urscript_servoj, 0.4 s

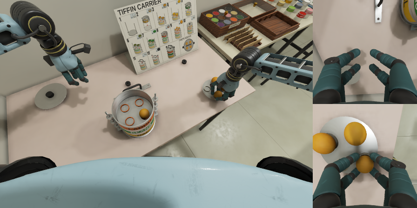R joints 82 63 -104 103 -99 70 13, 449 -301 29, 0 0 -100, -88 -47 0, 19, tips 19 -18 131, 19 17 132, -19 17 131, -19 -17 131. L joints 98 69 -100 111 -88 87 -114, 443 300 160, 0 0 -100, -91 -40 0, 18, tips 18 18 131, 19 -17 131, -19 -17 131, -19 17 131. Torso joints 675. Base. Head 0 63. Camera 117 0 575, 45 0 -89, 0 -100 0
servoj([1.4378, 1.1080, -1.8212, 1.7985, -1.7208, 1.2246, 0.2301]) # right
rq_move(212) # right
set_thumb([0.019, -0.018, 0.131]) # right
set_index([0.019, 0.017, 0.132]) # right
set_middle([-0.019, 0.017, 0.131]) # right
set_ring([-0.019, -0.017, 0.131]) # right
servoj([1.7105, 1.1971, -1.7373, 1.9295, -1.5341, 1.5199, -1.9984]) # left
rq_move(214) # left
set_thumb([0.018, 0.018, 0.131]) # left
set_index([0.019, -0.017, 0.131]) # left
set_middle([-0.019, -0.017, 0.131]) # left
set_ring([-0.019, 0.017, 0.131]) # left
set_torso([0.675])
set_base([0.000, 0.000, 0.0000])
set_head([0.0001, 1.0981])

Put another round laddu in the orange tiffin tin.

servoj([1.4521, 1.1174, -1.8134, 1.8123, -1.7125, 1.2439, 0.2302]) # right
rq_move(248) # right
set_thumb([0.019, -0.014, 0.130]) # right
set_index([0.019, 0.011, 0.129]) # right
set_middle([-0.019, 0.013, 0.130]) # right
set_ring([-0.019, -0.012, 0.129]) # right
set_thumb([0.018, 0.018, 0.130]) # left
set_index([0.019, -0.017, 0.132]) # left
set_middle([-0.019, -0.018, 0.131]) # left
set_base([0.000, 0.000, -0.0001])
set_head([-0.0014, 1.0955])
